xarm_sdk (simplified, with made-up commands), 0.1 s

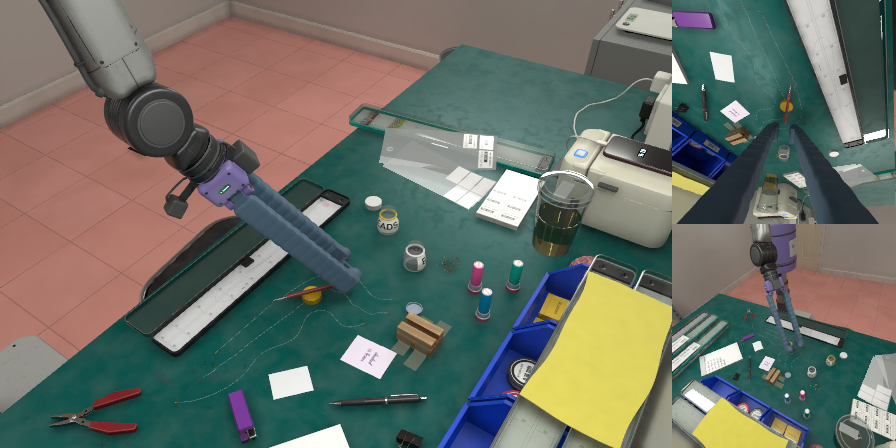R 504 -767 58, 46 -33 -82, 59 81 1, 26. Camera -65 -1194 767, 60 46 -65, 58 -81 -3
arm.set_servo_cartesian([503.8, -766.9, 58.2, 179.4, 34.8, 143.4])
arm.set_gripper_position(118)

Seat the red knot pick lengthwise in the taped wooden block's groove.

arm.set_servo_cartesian([503.2, -766.2, 51.4, 179.8, 34.4, 143.6])
